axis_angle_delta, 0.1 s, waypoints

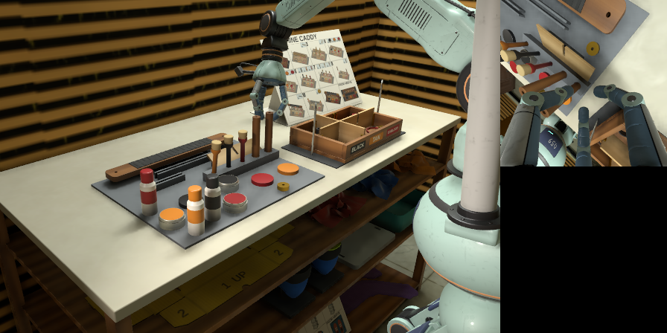R 553 16 114, -21 37 -91, 1 -93 -38, 36, tips 0 -26 147, 22 13 146, -22 13 147. Base. Camera -285 911 527, 64 -64 -43, -70 -71 2

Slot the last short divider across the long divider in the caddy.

position: 1.1 0.0 -2.5; rotation: 0.88 0.44 -0.19 10.1; gripper: 3.6; thumb: 0.0 0.1 -0.1; index: 0.0 0.0 0.0; middle: 0.0 0.0 0.0
base: 0.0 -0.1 0.0
